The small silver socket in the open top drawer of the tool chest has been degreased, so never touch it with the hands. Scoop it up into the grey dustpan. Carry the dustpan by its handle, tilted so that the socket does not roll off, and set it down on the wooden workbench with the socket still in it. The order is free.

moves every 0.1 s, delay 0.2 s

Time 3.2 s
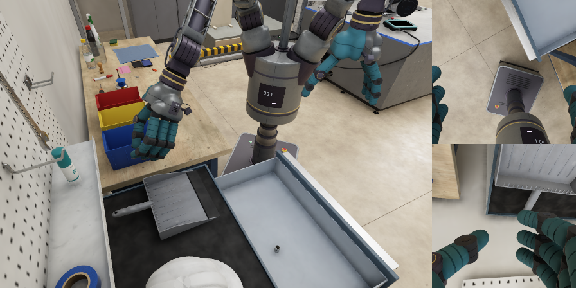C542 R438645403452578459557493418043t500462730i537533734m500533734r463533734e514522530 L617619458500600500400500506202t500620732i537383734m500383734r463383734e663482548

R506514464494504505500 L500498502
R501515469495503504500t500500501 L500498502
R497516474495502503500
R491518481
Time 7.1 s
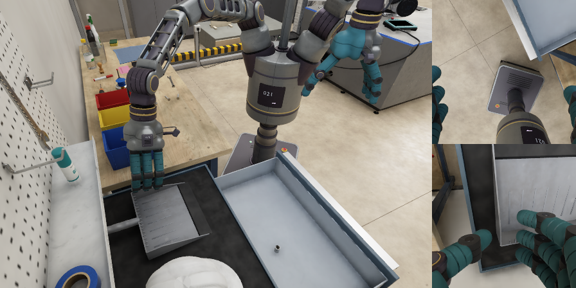C542 R436672397491595469540475412041t500464732i537533735m500533735r463533735e484560524 L617619458500600500400500506202t500620732i537383734m500383734r463383734e663482548

hold
hold
R501499501
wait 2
R501498501
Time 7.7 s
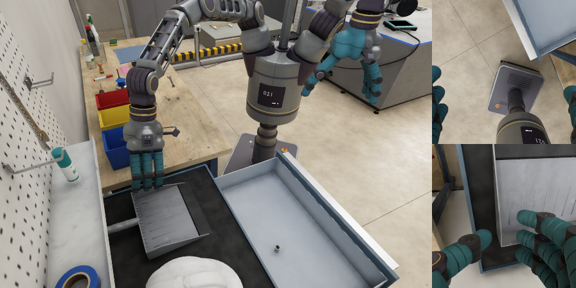C542 R436673397491595470540476412041t500464732i537533735m500533735r463533735e484561524 L617619458500600500400500506202t500620732i537383734m500383734r463383734e663482548

hold
Rt500503500i500497500m500497500r500497500
R501503502t500505500i500495500m500495500r500495500
R503508502t500505500i500495500m500495500r500495500
R504515502499500500500t500505500i500495500m500495500r500495500
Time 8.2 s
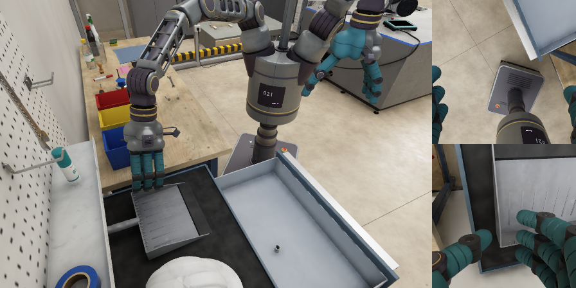C542 R437673396491595470540476412037t500466732i537531735m500531735r463531735e484561524 L617619458500600500400500506202t500620732i537383734m500383734r463383734e663482548

R504517502t500505500i500495500m500495500r500495500
R504515503499500501500t500505500i500495500m500495500r500495500
R503510503t500505500i500495500m500495500r500495500
R502503502t500505500i500495500m500495500r500495500
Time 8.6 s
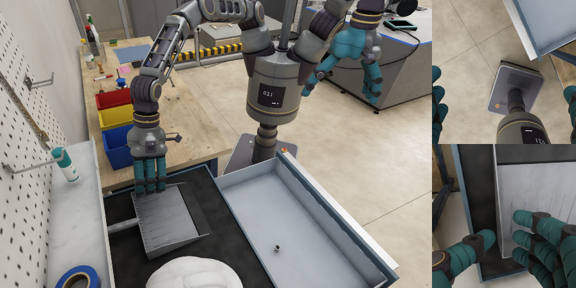C542 R438681397490595469540475412025t500472732i537525735m500525735r463525735e484563523 L617619458500600500400500506202t500620732i537383734m500383734r463383734e663482548

Rt500505500i500495500m500495500r500495500
Rt500505500i500495500m500495500r500495500
Rt500505500i500495500m500495500r500495500
Rt500505500i500495500m500495500r500495500
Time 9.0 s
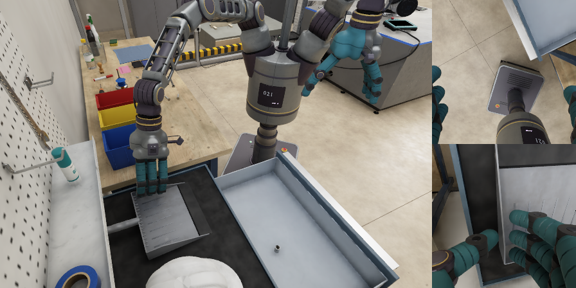C542 R438682397490594469540475412014t500477732i537520735m500520735r463520735e484562523 L617619458500600500400500506202t500620732i537383734m500383734r463383734e663482548

Rt500505500i500495500m500495500r500495500
Rt500505500i500495500m500495500r500495500
Rt500505500i500495500m500495500r500495500
Rt500501500i500499500m500499500r500499500
